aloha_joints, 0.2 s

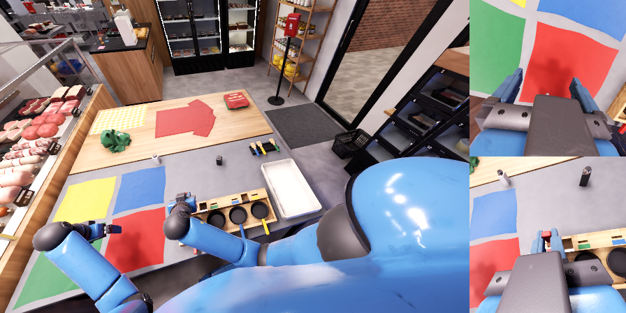R joints -54 6 117 -41 -93 48, 455 53 196, 74 -9 -67, -13 -99 -1, 15. L joints 32 6 114 8 -107 -29, 451 407 120, 26 1 -97, 0 -100 -1, 94. Torso joints 699. Base. Camera 102 -36 820, 60 -23 -77, -36 -93 -1
[0.559, 0.108, 1.990, 0.142, -1.869, -0.498, 1.00, -0.949, 0.101, 2.037, -0.714, -1.628, 0.842, 0.16, 0.699, 0.000, 0.000, 0.000]

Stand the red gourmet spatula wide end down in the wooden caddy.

[0.557, 0.107, 1.991, 0.141, -1.869, -0.496, 1.00, -0.949, 0.100, 2.038, -0.715, -1.627, 0.844, 0.00, 0.699, 0.000, 0.000, 0.001]
